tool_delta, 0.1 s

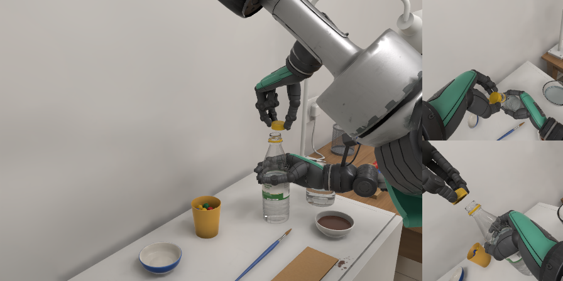R 108 430 877, -96 17 -23, -25 -9 96, 20, tips 17 25 122, 20 64 124, 5 56 124, -12 63 119, -28 83 110. L 140 302 881, 0 100 1, 70 1 -72, 24, tips 16 -25 124, 24 -63 126, 6 -64 125, -10 -43 56, -22 -42 51. Camera 548, -1 36 93, 100 2 0

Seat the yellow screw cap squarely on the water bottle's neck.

R497500501500500500485t500521495i500488497m500491495r500496498l500501500 L500500500500500500484t500487497i499507498m500506498r500500500l501500500
